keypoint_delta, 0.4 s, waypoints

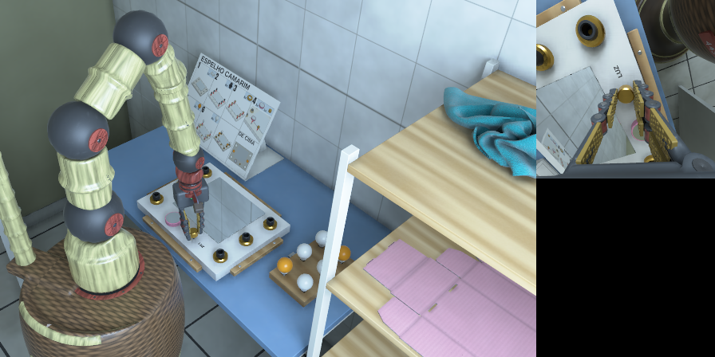R -165 1232 1162, 0 100 1, -92 0 -39, 26. Base. Camera 1307, 3 66 75, 100 -5 0

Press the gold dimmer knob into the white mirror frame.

R500506501491500497509500504 B500500500
